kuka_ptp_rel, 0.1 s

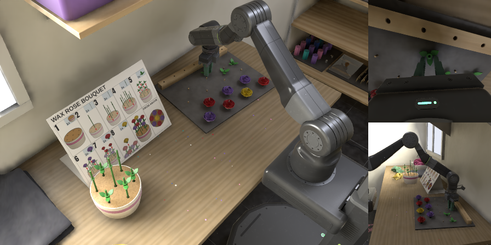R joints 11 69 53 0 58 -23, 699 -194 846, 0 0 -100, 21 -98 0, 22. Torso joints 525. Base. Camera -121 824 1988, 45 -47 -76, -72 -69 0

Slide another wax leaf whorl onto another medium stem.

PTP_REL {A1 0.01, A2 0.02, A3 -0.06, A4 0.00, A5 0.04, A6 -0.01}
GRIP(19.1)
